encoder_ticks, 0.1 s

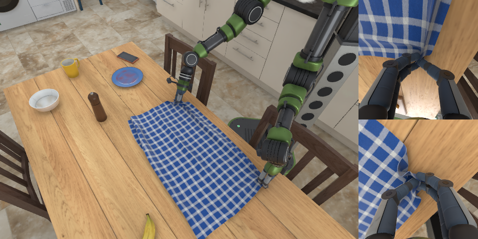R joints -35 38 29 36 -41 99, 589 155 781, 21 -7 -98, -2 -100 7, 0, tips 0 -7 145, 12 4 146, -12 5 146. L joints 70 0 86 -19 -110 -29, 172 576 781, 6 20 -98, -74 -65 -18, 0, tips 0 6 145, 12 -5 146, -12 -4 147. Torso joints 705. Camera 468 1002 1640, 9 -63 -77, -99 -14 0
1652,2478,2376,2454,1582,3177,0,0,-7,145,12,4,146,-12,5,146,2846,2050,3029,1827,800,1716,0,0,6,145,12,-5,146,-12,-4,147,705

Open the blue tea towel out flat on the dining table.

1651,2440,2487,2424,1551,3250,0,0,18,131,12,-15,136,-12,-14,136,2849,2032,3096,1857,799,1723,0,0,-19,130,12,13,136,-12,18,135,705
